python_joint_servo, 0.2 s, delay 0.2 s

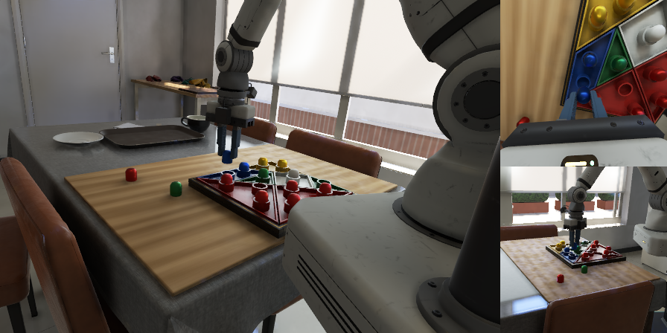R joints -22 36 109 0 35 67, 532 189 101, 0 0 -100, -71 -70 0, 25. Torso joints 484. Camera -200 398 321, 89 -33 -32, -32 -94 9
arm.servo_j([-0.381, 0.627, 1.904, 0.004, 0.610, 1.169])
arm.gripper.move(0.025)
torso.move(0.484)

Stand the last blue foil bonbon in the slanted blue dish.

arm.servo_j([-0.367, 0.678, 1.893, -0.003, 0.567, 1.161])
arm.gripper.move(0.023)
